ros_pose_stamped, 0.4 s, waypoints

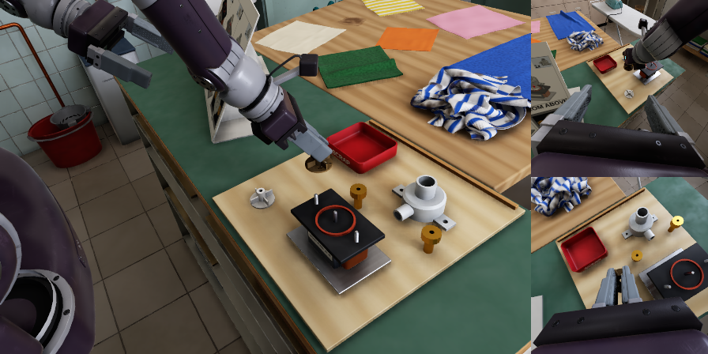R 526 -124 998, 51 -32 -80, -53 -85 1, 13. L 389 103 1147, 54 -63 -56, -80 -60 -9, 94. Base. Camera 166 -499 1393, 42 64 -65, 76 -63 -14
right_pose: {position: {x: 0.5259, y: -0.1237, z: 0.9977}, orientation: {x: 0.912, y: -0.258, z: 0.304, w: 0.091}}
right_gripper: {position: 0.0130}
left_pose: {position: {x: 0.3895, y: 0.1033, z: 1.1470}, orientation: {x: 0.781, y: -0.411, z: 0.437, w: 0.176}}
left_gripper: {position: 0.0940}
base: {forward: 0.0000, left: 0.0000, turn_left: 0.000}

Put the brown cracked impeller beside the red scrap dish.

right_pose: {position: {x: 0.5591, y: -0.0739, z: 0.9401}, orientation: {x: 0.912, y: -0.255, z: 0.310, w: 0.090}}
right_gripper: {position: 0.0000}
left_pose: {position: {x: 0.3893, y: 0.1036, z: 1.1470}, orientation: {x: 0.780, y: -0.412, z: 0.437, w: 0.176}}
